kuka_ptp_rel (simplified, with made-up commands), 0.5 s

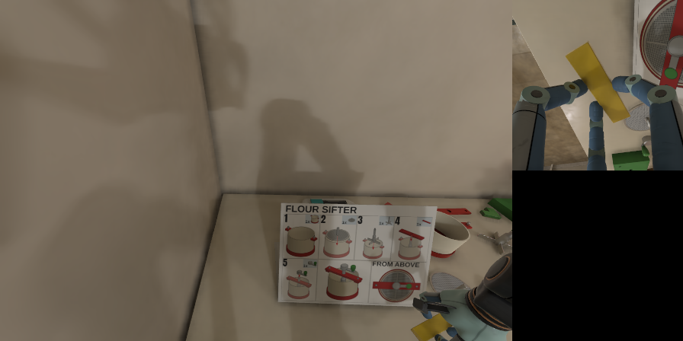R joints 48 -6 141 9 33 -13, 176 -223 84, 3 -10 -99, 75 -65 9, 30, tips 0 -22 145, 25 14 147, -17 8 145. Torso joints 215. Base. Camera 63 210 628, 80 0 -60, 0 -100 0

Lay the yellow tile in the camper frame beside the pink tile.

PTP_REL {A1 -11.36, A2 -17.11, A3 -4.59, A4 -7.38, A5 5.32, A6 25.22}
GRIP(15.3)
